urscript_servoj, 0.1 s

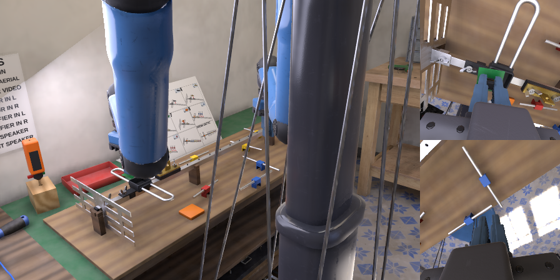R joints 43 -4 116 0 -112 -17, 314 -431 170, 0 0 -100, -42 -91 0, 9. L joints -27 16 89 0 -105 36, 481 12 156, 0 0 -100, 15 -99 0, 12. Torso joints 829. Base. Camera -420 582 666, 65 -65 -38, -72 -69 -4
servoj([0.7421, -0.0751, 2.0303, -0.0007, -1.9552, -0.3049]) # right
rq_move(232) # right
servoj([-0.4722, 0.2723, 1.5605, -0.0063, -1.8306, 0.6203]) # left
rq_move(223) # left
set_torso([0.829])
set_base([0.000, 0.000, 0.0000])

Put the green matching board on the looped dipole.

servoj([0.7413, -0.0756, 2.0311, -0.0004, -1.9554, -0.3041]) # right
rq_move(230) # right
servoj([-0.5116, 0.2668, 1.5325, 0.0030, -1.7983, 0.5311]) # left
rq_move(254) # left
